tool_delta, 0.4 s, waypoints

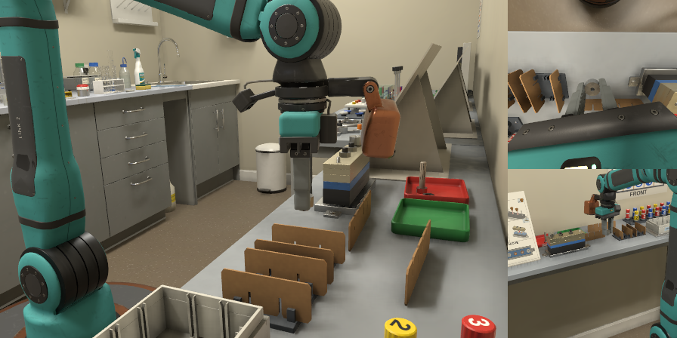R 61 184 574, 0 100 0, 20 0 98, 26. Camera 244, -1 24 97, 100 4 0

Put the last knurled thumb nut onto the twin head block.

R479552450500500403494
